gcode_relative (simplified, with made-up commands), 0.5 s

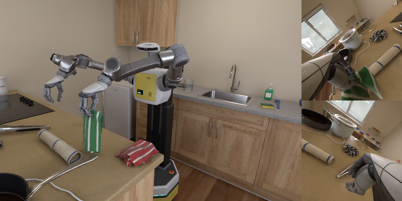R 749 -197 1075, 1 5 -100, 100 -9 1, 21, tips 15 32 134, 25 70 135, 6 69 136, -12 70 131. L 798 222 1111, 8 0 -100, -99 15 -8, 1, tips 17 -41 134, 25 -58 136, 7 -59 135, -11 -52 131. Base. Camera 1231 890 1400, -77 -58 -28, -61 79 4

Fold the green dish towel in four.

T2 G91 G1 X6.8 Y9.5 Z-2.6 A-0.5 B-0.9 C7.2 S0.0
